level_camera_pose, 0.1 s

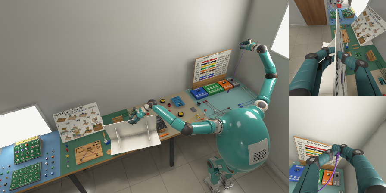R 838 854 1630, -26 24 93, 87 -36 34, 0, tips 0 -8 144, 12 -6 140, -12 11 146. L -207 1089 968, -78 62 -11, -15 -2 99, 0, tips 0 6 144, 12 -11 145, -12 -5 146. Base. Camera 2305, -6 66 75, 100 8 0
R709714658474524593587464534000t500500500i500500500m500500500 L448772492422562489485498599000t500500500i500500500m500500500 B500500500

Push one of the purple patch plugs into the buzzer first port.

R710724657473524593587464534000t500525486i500491494m500467479 Lt500474484i500517492m500530480
